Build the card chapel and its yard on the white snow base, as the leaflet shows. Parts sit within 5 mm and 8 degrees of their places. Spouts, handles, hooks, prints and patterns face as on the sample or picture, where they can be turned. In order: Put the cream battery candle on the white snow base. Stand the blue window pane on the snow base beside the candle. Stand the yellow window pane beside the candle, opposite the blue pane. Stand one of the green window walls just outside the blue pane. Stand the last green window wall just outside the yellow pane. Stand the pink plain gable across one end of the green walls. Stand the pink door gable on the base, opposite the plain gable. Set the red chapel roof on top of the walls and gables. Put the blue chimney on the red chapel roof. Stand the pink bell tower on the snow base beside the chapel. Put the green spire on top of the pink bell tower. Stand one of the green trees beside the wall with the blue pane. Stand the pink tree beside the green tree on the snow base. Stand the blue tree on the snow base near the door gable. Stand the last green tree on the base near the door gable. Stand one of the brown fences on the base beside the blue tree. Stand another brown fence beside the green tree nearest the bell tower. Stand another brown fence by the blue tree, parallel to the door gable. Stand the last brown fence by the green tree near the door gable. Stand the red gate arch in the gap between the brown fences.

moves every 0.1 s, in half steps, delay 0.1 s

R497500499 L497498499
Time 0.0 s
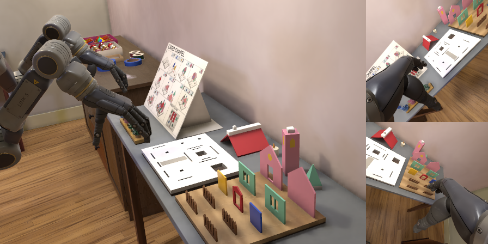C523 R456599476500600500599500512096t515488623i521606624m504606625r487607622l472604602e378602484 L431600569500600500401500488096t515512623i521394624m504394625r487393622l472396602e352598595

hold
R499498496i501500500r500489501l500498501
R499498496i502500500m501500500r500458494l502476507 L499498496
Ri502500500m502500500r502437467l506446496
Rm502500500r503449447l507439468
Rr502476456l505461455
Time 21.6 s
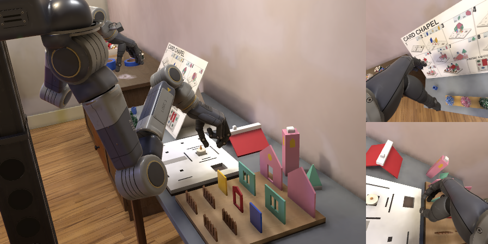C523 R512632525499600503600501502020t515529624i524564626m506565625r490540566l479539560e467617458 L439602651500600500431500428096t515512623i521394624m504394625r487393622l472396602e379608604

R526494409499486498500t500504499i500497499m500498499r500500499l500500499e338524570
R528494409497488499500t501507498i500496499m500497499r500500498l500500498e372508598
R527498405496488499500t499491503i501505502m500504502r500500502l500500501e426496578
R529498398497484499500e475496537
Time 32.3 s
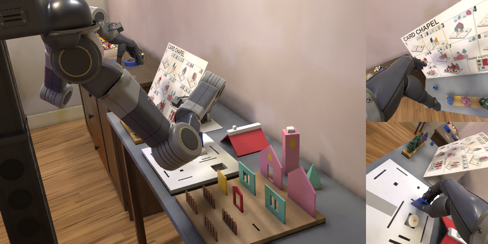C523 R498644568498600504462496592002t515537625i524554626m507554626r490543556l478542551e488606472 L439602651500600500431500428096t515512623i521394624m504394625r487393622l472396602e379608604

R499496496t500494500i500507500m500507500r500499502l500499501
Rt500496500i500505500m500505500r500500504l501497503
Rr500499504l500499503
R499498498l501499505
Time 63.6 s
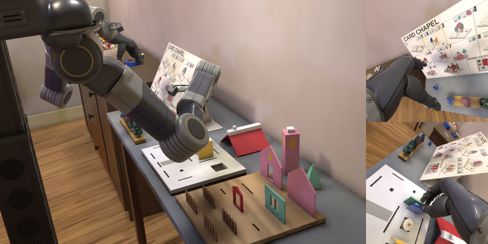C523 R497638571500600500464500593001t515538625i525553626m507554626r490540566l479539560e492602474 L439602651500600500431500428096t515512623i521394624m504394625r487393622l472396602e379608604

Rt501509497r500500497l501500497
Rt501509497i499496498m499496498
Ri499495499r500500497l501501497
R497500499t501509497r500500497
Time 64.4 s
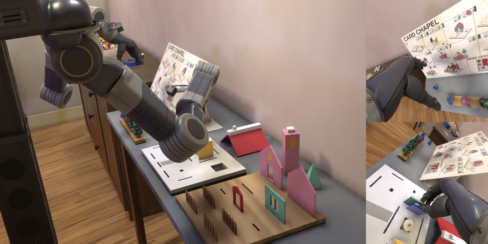C523 R497638571500600500465500594000t515539624i524553626m506554625r490540560l479540554e492602475 L439602651500600500431500428096t515512623i521394624m504394625r487393622l472396602e379608604

hold
hold
Rr499501498l500501498
Rt501511497m500495498
R501506496502502499500t501512496i498494498
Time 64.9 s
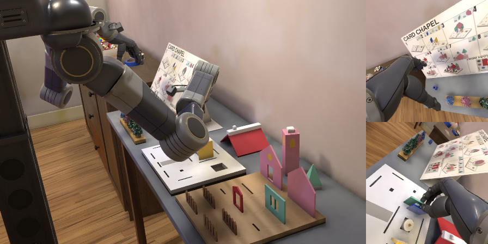C523 R497638571501600499465502594000t515539624i524553625m506554625r490541557l478541552e492602475 L439602651500600500431500428096t515512623i521394624m504394625r487393622l472396602e379608604

R501508496503502501500r500502499
hold
hold
hold
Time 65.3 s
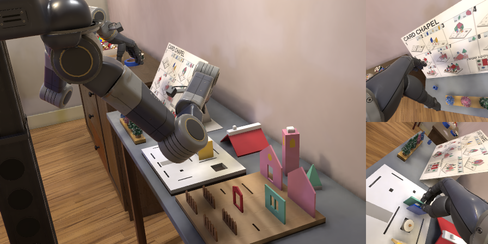C523 R497639571500600500466500594000t515539624i524553626m506554625r490543556l478541551e492603474 L439602651500600500431500428096t515512623i521394624m504394625r487393622l472396602e379608604

R499502496t503520492i498490496m499491496r500500501l500500501
R499496496t502519492
R499496498t501506498i499497499m500497499r500499500
R499494498t500499500i499501500m500501500r500500499l500500499
R497492499t500497500i500502500m500502500
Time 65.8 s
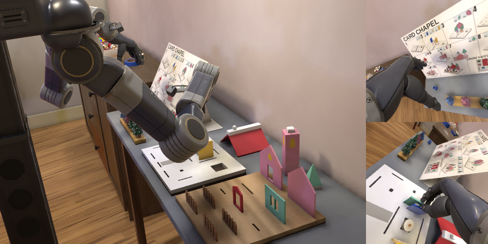C523 R497638571500600500466501594000t515539624i524553626m506554626r490543556l478541551e492603474 L440602651500600500431500428096t515512623i521394624m504394625r487393622l472396602e379608604

R498492501t500497500i500504500m500504500
Rt500496500i500505500m500505500
R499498498t500496500i500506500m500505500r500500503l501498503
Rr500499504l501498505
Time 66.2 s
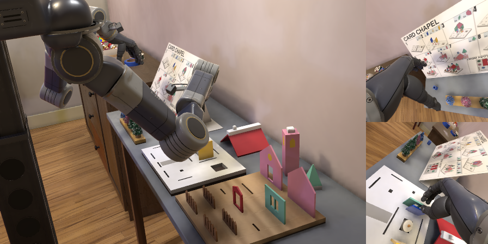C523 R497637572500600500466500594008t515535624i524558626m506558626r490543556l478541550e492602475 L439602651500600500431500428096t515512623i521394624m504394625r487393622l472396602e379608604

Rr500498507
R499496498r500499504l500501504
R499486498r499501503l500500504
R500474494500502500500r500500502l501499504
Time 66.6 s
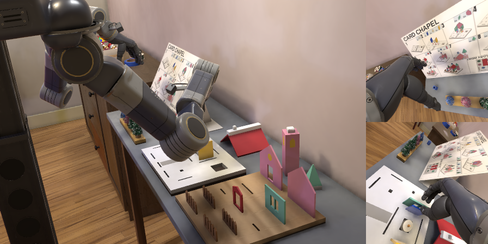C523 R497637572500600500466500594013t515533624i524561626m506561626r490541562l478540556e492602475 L439602651500600500431500428096t515512623i521394624m504394625r487393622l472396602e379608604

R509466473500512500500r500500502
R522466449500522500500t500498501i500502500m500502500
R531480427500530500500r500499501
R537496414500536500500t500498500r500499501
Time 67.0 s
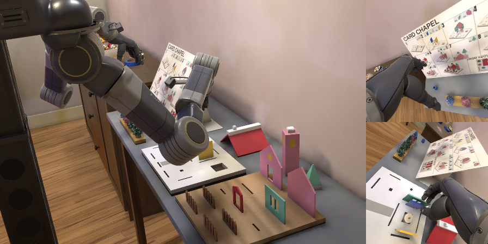C523 R500630565500600500477500597015t515532625i524562626m506562626r490542564l479539559e492603471 L439602651500600500431500428096t515512623i521394624m504394625r487393622l472396602e379608604

R540502411500538500500e453528434
R540502411500538500500r500499501
R540502411500536500500
R540502411498536501500
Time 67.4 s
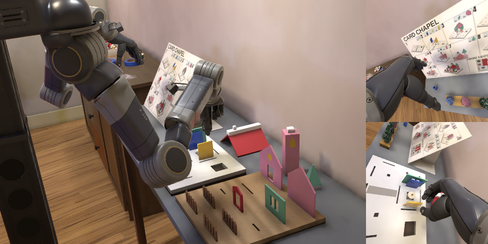C523 R509630545500600501506499600017t515531624i524563626m506563626r490540566l479539560e481609457 L439602651500600500431500428096t515512623i521394624m504394625r487393622l472396602e379608604

R540502411498538501500
R540504411500538500500
R540504411498538501500e447516483
R540502411498538501500e457512488
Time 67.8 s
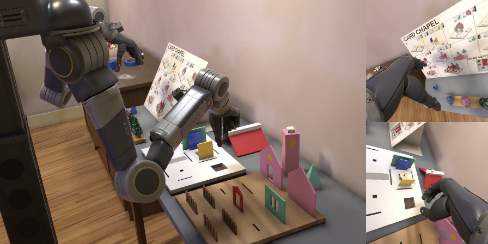C523 R518631526500600501534499594017t515531624i524563626m506563626r490540566l479539560e467615451 L439602651500600500431500428096t515512623i521394624m504394625r487393622l472396602e379608604

R540502411500538500500e459512494
R540502411500538500500
R539502413498538501500
R539502413498538501500
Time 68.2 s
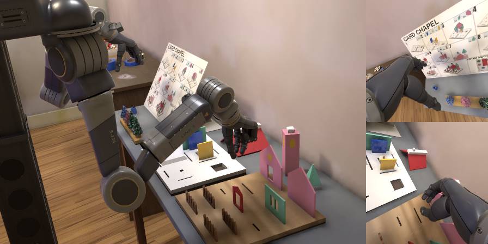C523 R527632506499600501560500580017t515531624i524563626m506563626r490540566l479539560e457618449 L439602651500600500431500428096t515512623i521394624m504394625r487393622l472396602e379608604

R540502411500538500500
R540502411499538498500
R540502411497538499500
R540502413498538501500e503494484
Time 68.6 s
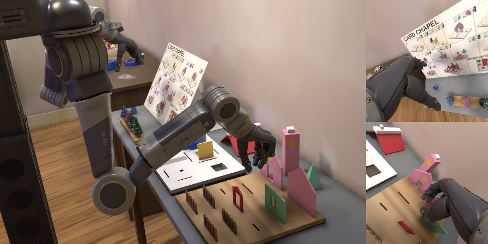C523 R536632487500600501580500560017t515531624i524563626m506563626r490540566l479539560e453619450 L439602651500600500431500428096t515512623i521394624m504394625r487393622l472396602e379608605

R536504419500534500500e504494482
R533508426500530500500
R521516452500520500500
R507522478499510498500
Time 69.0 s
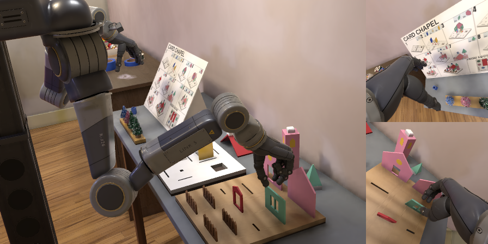C523 R543634470499600501592501538017t515531624i524563626m506563626r490540566l479539560e453618447 L439602651500600500431500428096t515512623i521394624m504394625r487393622l472396602e379608604

R500516494
hold
R500498500500500500500
hold
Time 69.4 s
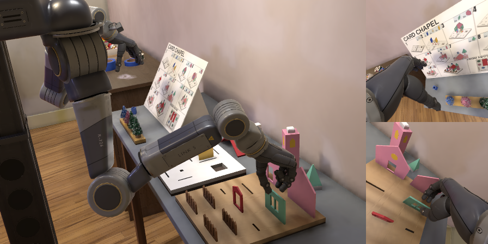C523 R544637469500600501593500536017t515531624i524563626m506563626r490540566l479539560e452619448 L439602651500600500431500428096t515512623i521394624m504394625r487393622l472396602e379608605

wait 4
R498500501
hold
hold
hold
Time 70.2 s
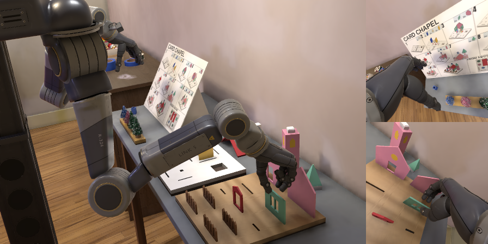C523 R544637469500600501593500536017t515531624i524563626m506563626r490540566l479539560e452619448 L439602651500600500431500428096t515512623i521394624m504394625r487393622l472396602e379608605

R497506499
R499514498i500499500m500499500
R499516498t501505499i500497499m500497499r500500499l500501499
R497516499t500502500i500498500m500498500r500501500l500501500
Rt501504499i500498499m500498499
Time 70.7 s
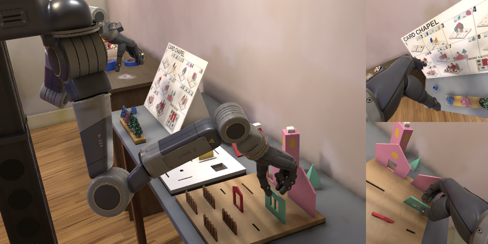C523 R544639469500600501593500536015t515531624i524562625m506562625r490540566l479539559e451619449 L439602651500600500431500428096t515512623i521394624m504394625r487393622l472396602e379608605

R499502498t500499500i500500501m500501500r500500501l500500501
Ri500501500m500501500
Rt500502501i500496500m500496500
Ri500494500
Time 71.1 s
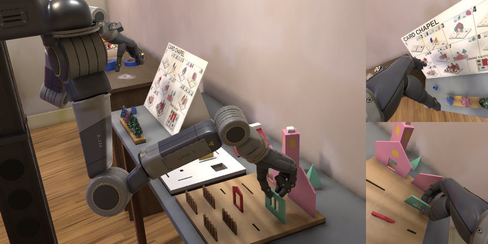C523 R544640469500600501593500536013t515533624i524561626m506561625r490540566l479539560e451619450 L439602651500600500431500428096t515512623i521394624m504394625r487393622l472396602e379608605

Rt500504500m500495500
Rt500505500i500494500m500495500
Rt500505500i500494500m500496500
Rt500502500m500495500
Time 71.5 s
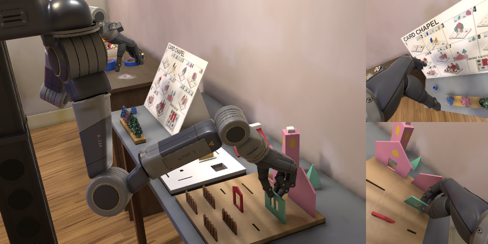C523 R544640469500600501593500536002t515537625i524554626m506555625r490540566l479539560e451619450 L439602651500600500431500428096t515512623i521394624m504394625r487393622l472396602e379608605

Rt500503498i499497498m500499499r500500499l500500499
Rt501508497i498497498m500498498r500500497l500500497
Ri499498498m500499498l501500497
Rt501512497i499497499m500497499r500500497
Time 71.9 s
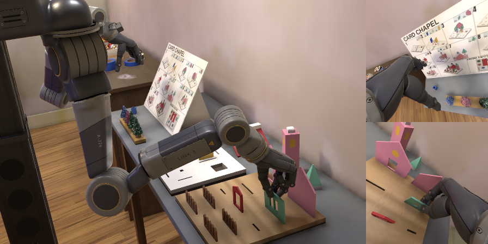C523 R544640469500600501593500536001t515536625i523551626m506552624r490540564l479539558e451619450 L439602651500600500431500428096t515512623i521394624m504394625r487393622l472396602e379608605

Rt501510498i500498499r500500497l501501498
hold
Rt501510497r500500497l500500498
Rr500500497l500500498
hold
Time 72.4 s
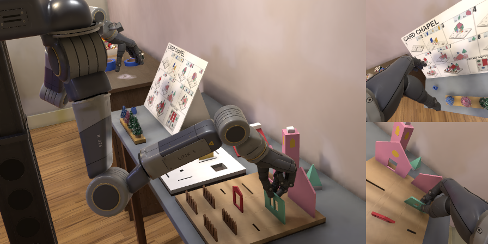C523 R544640469500600501593500536000t515537625i524551626m507552625r490540561l479540555e451619450 L439602651500600500431500428096t515512623i521394624m504394625r487393622l472396602e379608605

R499502498
Rr500501499l500501498
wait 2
R499496498r499501499
R499488498
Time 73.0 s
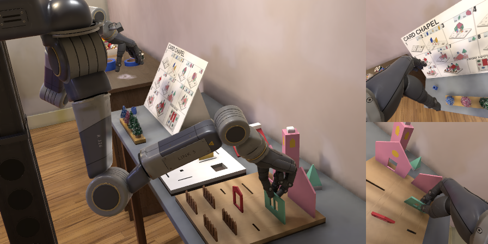C523 R544640469500600501593500536000t515537625i524551626m507552625r491541558l479541552e451619450 L439602651500600500431500428096t515512623i521394624m504394625r487393622l472396602e379608605

R499476498
R497470499
R497474499
R497480499
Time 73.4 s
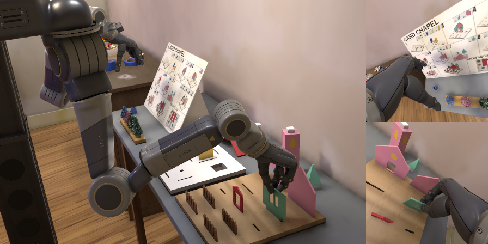C523 R544636469500600501593500536000t515537625i524550626m507553625r490542558l479541552e452619448 L440602651500600500431500428096t515512623i521394624m504394625r487393622l472396602e379608605

R498490501
R500496500
hold
hold
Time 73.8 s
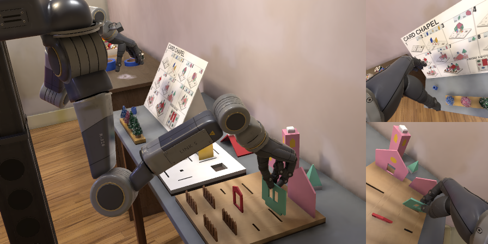C523 R544633469500600501593500536000t514537625i524550626m507553625r490542558l479541552e454618447 L439602651500600500431500428096t515512623i521394624m504394625r487393622l472396602e379608605

R494498507500496500500
R488498515500490500500
R482498532500482500500
R476496545500474500500
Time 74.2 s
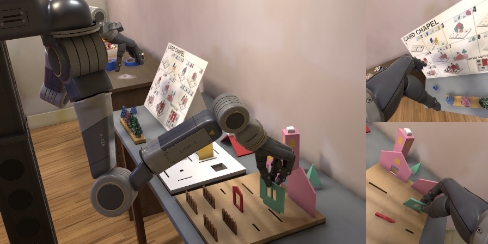C523 R543633472500600501591500541000t514537625i524550626m507553625r490542558l479541552e454618447 L439602651500600500431500428096t515512623i521394624m504394625r487393622l472396602e379608605

R469494556500468500500e498500501
R468494563500466500500t503510497i500499499m499496498r500501500e499498498
R466494566500464500500e504498499
R466496564500464500500e506500500
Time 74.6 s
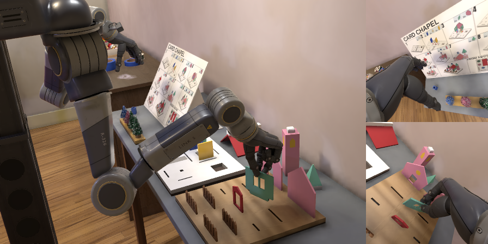C523 R537632485500600500579500561000t515537625i524550626m506553625r490542558l479541552e453618448 L439602651500600500431500428096t515512623i521394624m504394625r487393622l472396602e379608604

R466496564502464499500e510500498
R466494566502464499500
R466494564502464499500
R466494564499464498500
